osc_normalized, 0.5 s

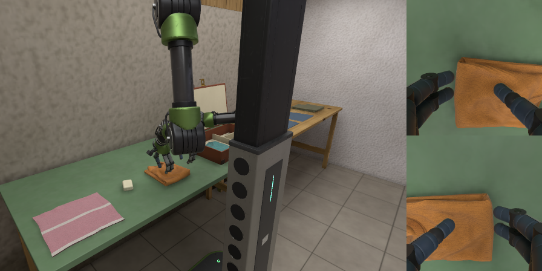R 347 -54 93, 0 8 -100, -100 -1 0, 48, tips 0 -33 146, 12 32 147, -12 32 147. L 347 91 93, 0 -8 -100, 100 0 1, 49, tips 0 33 146, 12 -33 147, -12 -33 147. Base. Camera -518 743 665, 64 -69 -35, -73 -68 2

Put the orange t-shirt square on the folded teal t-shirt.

[0.016, 0.031, -0.062, 0.000, 0.000, 0.000, 0.24, 0.000, 0.000, 0.000, 0.000, 0.000, 0.000, 0.000, 0.000, 0.000, 0.014, -0.032, -0.062, 0.000, 0.000, 0.000, 0.23, 0.000, 0.000, 0.000, 0.000, 0.000, 0.000, 0.000, 0.000, 0.000, 0.000, 0.000, 0.000]
